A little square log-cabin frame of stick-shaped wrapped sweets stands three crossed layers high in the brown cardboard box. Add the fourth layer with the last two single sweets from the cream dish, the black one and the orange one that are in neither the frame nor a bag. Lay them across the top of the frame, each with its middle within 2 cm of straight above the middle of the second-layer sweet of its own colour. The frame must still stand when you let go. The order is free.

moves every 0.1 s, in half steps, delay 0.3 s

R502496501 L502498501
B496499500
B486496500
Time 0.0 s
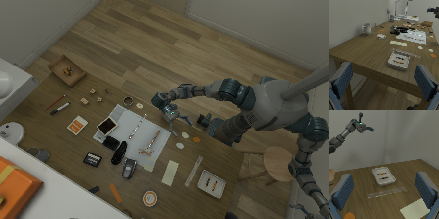C565 R542709316563507423424489436096e555753401 L668719215401510513513494599096e730758274

B472491500
R502496511 B459487500
B450485500
B445484500
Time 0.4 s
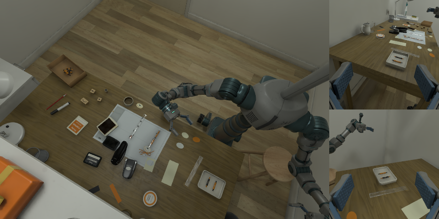C565 R544709321563507423424490436096e556753407 L669720220401510514513494599096e731758280

B445483501
B447484501
B454487500
B463490500
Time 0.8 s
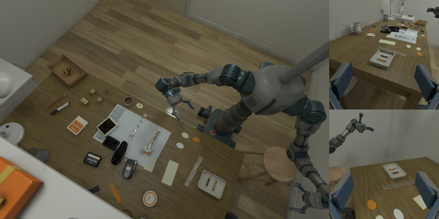C565 R547709343563507423424489436096e559753425 L673719242401511513513494599096e734758297

B477493500
B491497500
hold
hold
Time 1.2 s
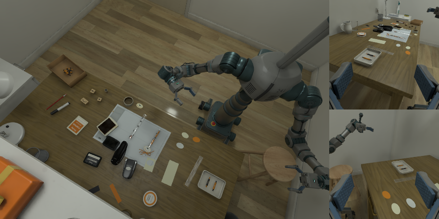C565 R551709364563506423424489436096e563753448 L676719263401511513513495599096e738758320

hold
hold
hold
hold
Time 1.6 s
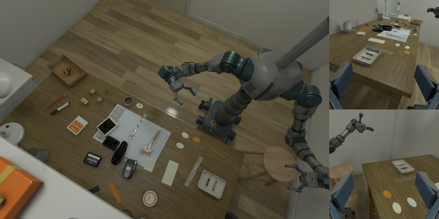C565 R551709362564507423424490436096e563753448 L677719262401510513513494599096e738758321

hold
hold
hold
R501496498498500499500
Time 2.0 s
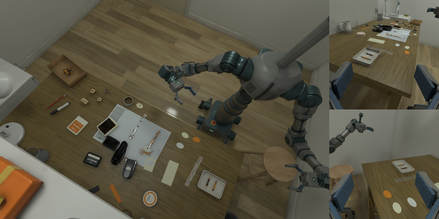C565 R551709363564507423424490436096e563753448 L676719262401511513513494599096e738758321

R503490492495500497500
R502482482491500492500e498504489
R501476472485500486500e497504486
R500470464482500481500e499508480
R498464456478502476500e499512473
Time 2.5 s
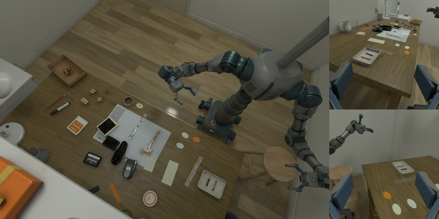C565 R551708361564504423424489436096e563753446 L676719262401511513513494599096e738758321

R494458448475504469500e500514467
R489454440474504464500e501514462
R485454432475506457500e501514455
R480458425479508452500e501514451
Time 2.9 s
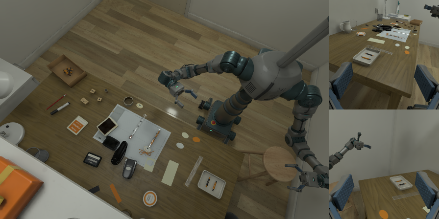C565 R550701352562482424422493438096e562755441 L676719262401511513513494599096e738758321

R475464414481510449500e502514446
R471474402487512446500e501512443
R471488390495512442500e502510439
R478506380505512441500e503508437
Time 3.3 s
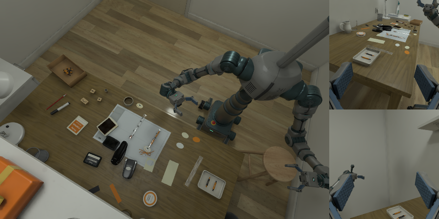C565 R547693339551454427420506441096e562757433 L676719262401511513513494599096e738758321

R487526370516512443500e502504435
R501548360525512444500e501500433
R522570354536510449500e502496432
R544592352548506455500
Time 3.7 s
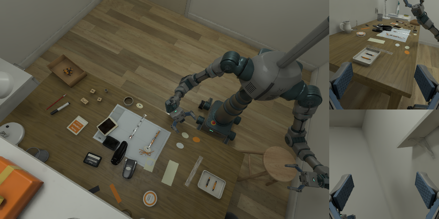C565 R540691314521436426424536447096e562759420 L676719262401511513513494599096e738758321

R568610360556504462500
R587626375562502471500e500484431
R601630394568502485500e503480430
R608616413569502500500e503474423
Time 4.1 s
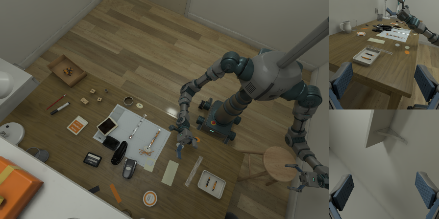C565 R546709278492458410444577469096e562758401 L676719262401511513513494599096e738758321

R604588432563502517500e504468417
R599564448558498528500e508462415
R592550462555496536500e512458417
R584540478551494538500
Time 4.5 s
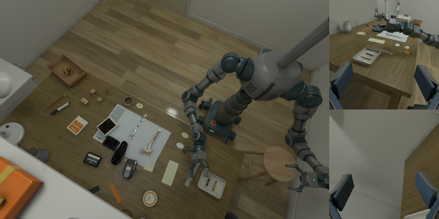C565 R565733258488499401451587505096e564755389 L676719262401510513513494599096e738758321

R572532492549494539500
R558526502544494539500
R547520509540494538500
R537512512536496536500
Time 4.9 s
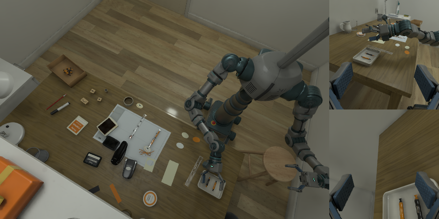C565 R587747248484538409428559538096e567745368 L677719262401510513513494599096e738758321

R528506516530496531500
R519502515526496526500e511468464
R513500516522498521500e510470471
R508498513517500518500e510478478
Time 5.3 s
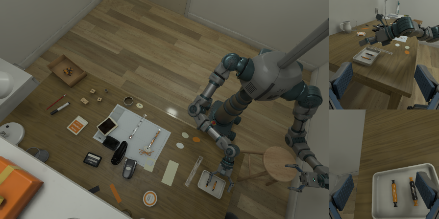C565 R596751250474556421416527547096e570739360 L677719262401510513513494599096e738758321

R505496511511500512500
R503496507506500506500
hold
hold
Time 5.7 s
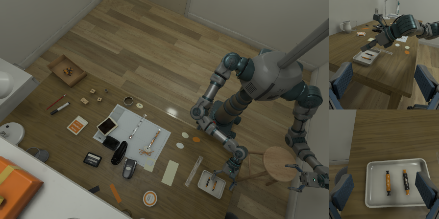C565 R600752252464563431412502548096e573733353 L677719262401510513513494599096e738759321

hold
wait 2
R497494505
hold
hold
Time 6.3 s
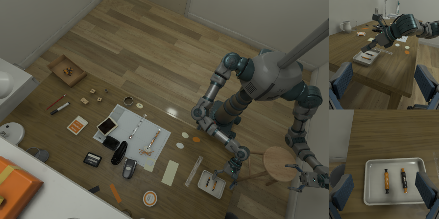C565 R600751253463563432412500548096e573733353 L677719262401510513513494599096e738758321

hold
R497514498500500500460
R493534493500498500460
R489550491500498500460
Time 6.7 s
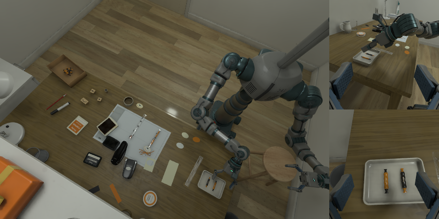C565 R599751253463563432412500548096e572733353 L677719262401510513513494599096e738758321

R489556491500500500460
R494548494500500500460
R496536499500500500474
R498524503
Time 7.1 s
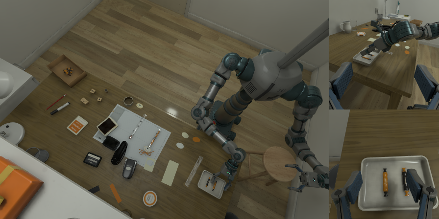C565 R598760251464564432412500547062e573735354 L677719262401510513513494599096e738758321

R501514503
R501504503
hold
hold
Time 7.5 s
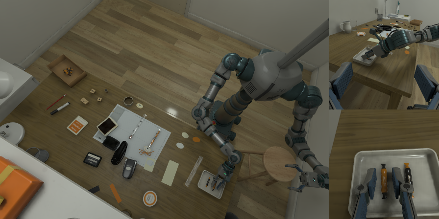C565 R597768250463564432412500547026e575738356 L677719262401510513513494599096e738758321

R499496502500500500482
hold
hold
hold
hold
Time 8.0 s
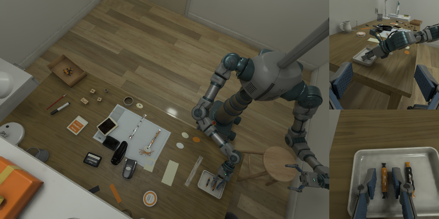C565 R597769250463564432412500547025e575738356 L677719262401510513513494599096e738758321

hold
R499480502
R498460503
R495442508
R488432518
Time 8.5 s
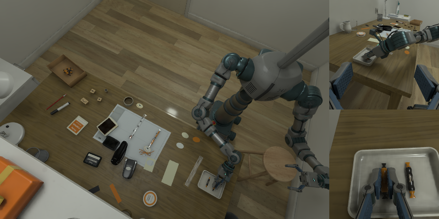C565 R597768250463564432412500547010e575737355 L677719262401510513513494599096e738758321

R467440543499498502500
R446456568
R435470581
R433476583
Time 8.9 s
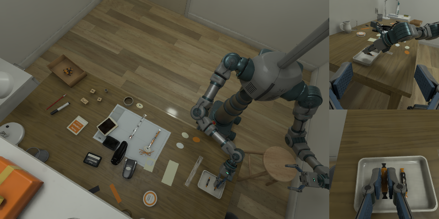C565 R596758252463564432412500547010e572734355 L677719262401510513513494599096e738758321

R433478583500500500500
R433480583
R433478583500498500500
R435480581
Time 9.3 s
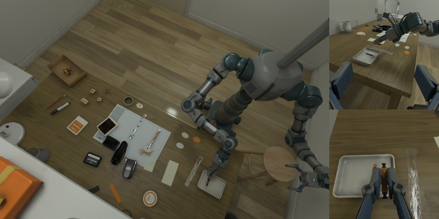C565 R584750268464563431411500546010e556734368 L677719262401510513513494599096e738758321

R436480580
R442482574
R452484562e469482568
R462488547500500500500
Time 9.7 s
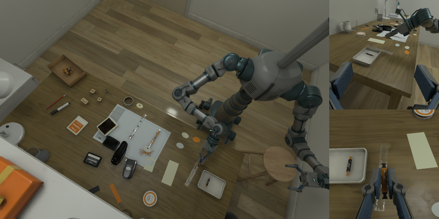C565 R568745287465563430411500545010e540730390 L677719262401510513513494599096e738758321

R478492526
hold
hold
hold
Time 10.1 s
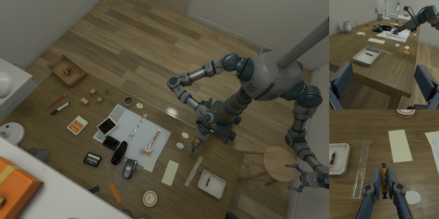C565 R558743299465562430411500545010e534726403 L677719262401510513513494599096e738758321

hold
L499498502498500499500
L494500501496500499500
L487502501489502498500
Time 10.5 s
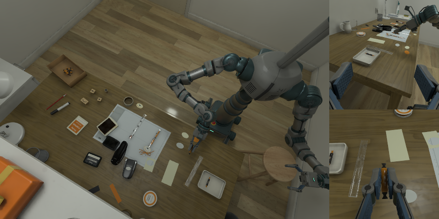C565 R558743300465563430411500545010e535726403 L676719262401510513513494599096e738758321

L478506500482504498500
L474508500478504497500
L468510498474506495500
L462514496468508494500
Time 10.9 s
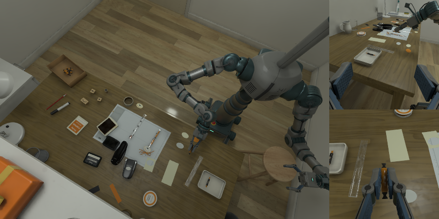C565 R558743300465563430411500545010e535726403 L674721262402513514514502599096e737758320

L456518498461508494500
L451520499457510493500
L445522500451514491500
L441524499446516491500
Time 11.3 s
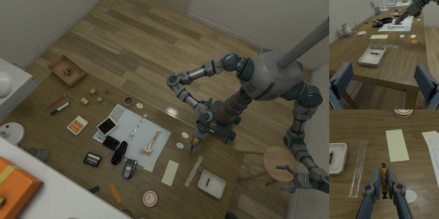C565 R558743299465563430411500545010e535726403 L665724261403520515520525595096e733758317

L438524503442520490500
L435526505437524490500
L433530507433526489500
L431532507427530491500
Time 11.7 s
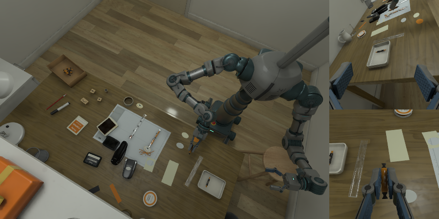C565 R558743299465563430411500545010e535726403 L654730260406530517532554578096e730757315

L432530508424536488500
L432530508421540486500
L435530508419544488500e463482476
L437532509418550487500e459484478
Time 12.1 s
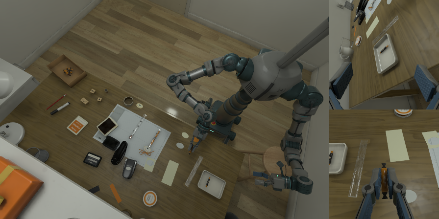C565 R558743300465563430411500545010e535726403 L639737261413546517549581532096e724755310

L440530511417554484500e462482478
L443528510416556483500e464478479
L444526509414560482500e464476479
L450524508413564479500e464476479
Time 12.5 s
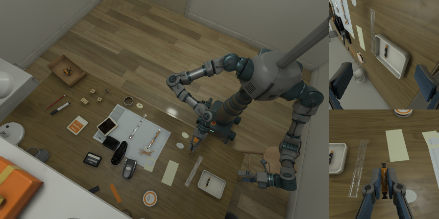C565 R558743300465563430411500545010e534726403 L623746263425566511555570454096e715750304

L455522504417566477500e465476480
L458518501421568474500e466474482
L461516501422570473500e468474484
L464512500422570470500e469476485
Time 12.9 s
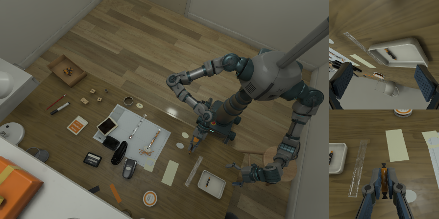C565 R558743300465563430411500545010e534726403 L611752264439579497525515404096e707745299

L469508496424570467500e469476485
L472504496429568466500e471474486
L474502495432564465500e473476490
L477498492435562464500e475476491
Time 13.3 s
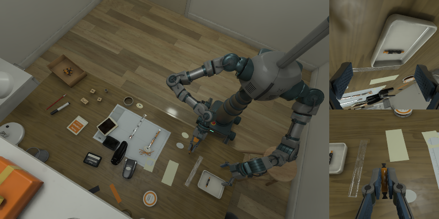C565 R558743300465563430411500545010e534726403 L602756264451584477469459414096e700739296

L479496491439560462500e475476491
L481494492444556461500e477478492
L482492495446552462500e478480493
L484488495449546464500e481480492
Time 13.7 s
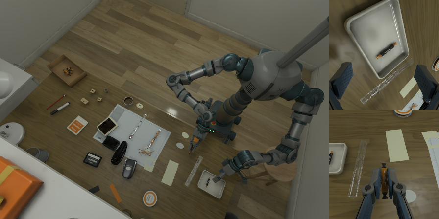C565 R558743300465563430411500545010e535726403 L596756262459581457425443466096e695734294

L487488494455540466500e483482493
L489490495460536469500e484484495
L489488495464532471500e486486496
L491488496469526475500e487488498
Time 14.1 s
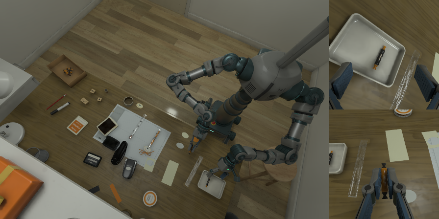C565 R558743300465563430411500545010e535726403 L592755260462572442408464515096e692729292

L495490497474522478500e488490500
L497492498479518481500e491492499
L498492499484512487500
L500494500491508492500
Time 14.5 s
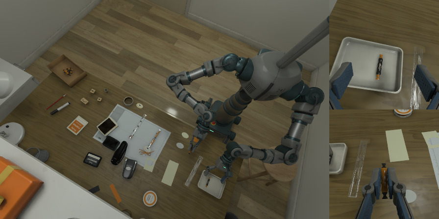C565 R558743300465563430411500545010e535726403 L590753259463564433409490541096e689727291

L500494500
hold
hold
hold
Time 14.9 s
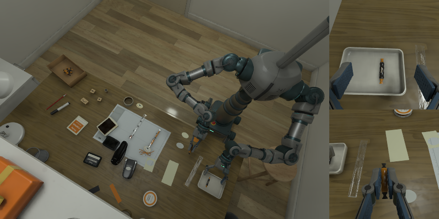C565 R558743300465563430411500545010e535726403 L589753259463562431412500547096e689725291

hold
hold
L506496502
L506494502
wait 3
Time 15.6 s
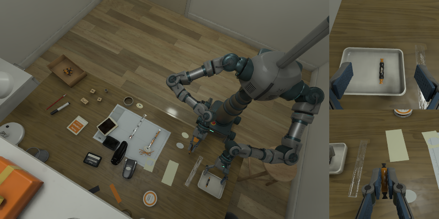C565 R558743300465563430411500545010e535726402 L589753259463562431412500547096e689725290

L501512496498500499460
L498530489497500501460
L498544484499500502460
L498546484500500500460
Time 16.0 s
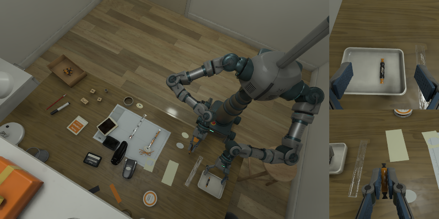C565 R558743300465563430411500545010e535726402 L589754258463562430412500547095e689725291

L498542492500500500460
L500534500500500500479
L502520501
L503510499
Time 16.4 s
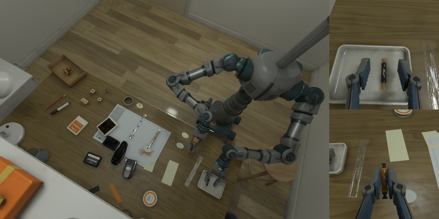C565 R558743300465563430411500545010e535726402 L588763255463561430412501547039e688728292

L504504501
L503500502
hold
L502498501499500502483
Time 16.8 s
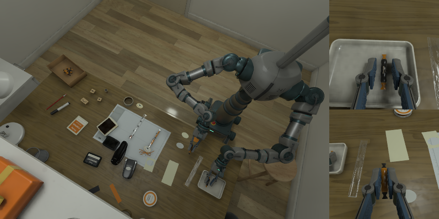C565 R558743300465563430411500545010e535726402 L588768255463561430412501547025e688730294

hold
L502496501500500500500
hold
hold
hold
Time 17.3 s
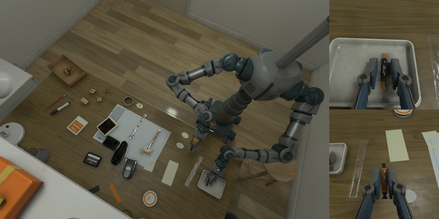C565 R558743300465563430411500545010e535726402 L588768255463561430412500547010e688731294

L504480501500500500497
L504460501
L508440503
L515428510
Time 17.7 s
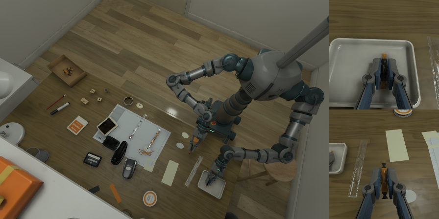C565 R558743300465563430411500545010e535726402 L588768255463561430412501547010e688731294

L540430524
L564436537500498500500
L575444542
L574454541502496501500
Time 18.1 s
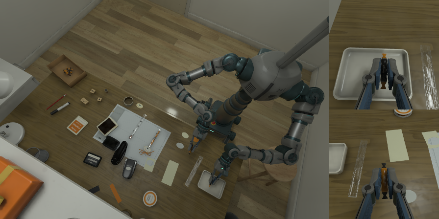C565 R558743300465563430411500545010e535726402 L590755257463561430412500547010e689726291

L561464535
L546472528
L526484515
hold
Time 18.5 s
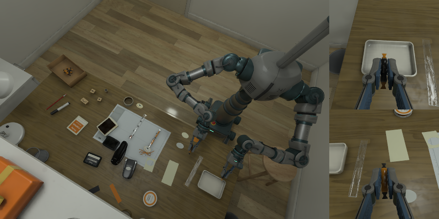C565 R558743300465563430411500545010e535726403 L607743266463561430411499546010e703724287

hold
L502498501
hold
B500498500
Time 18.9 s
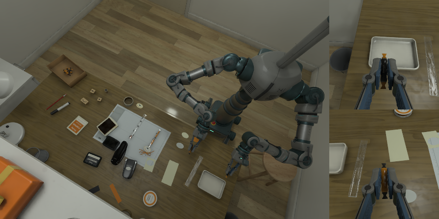C565 R558743300465563430411500545010e534726403 L610741268464561430411500545010e705724286

B500493499
B500488498
B500483498
B500479498
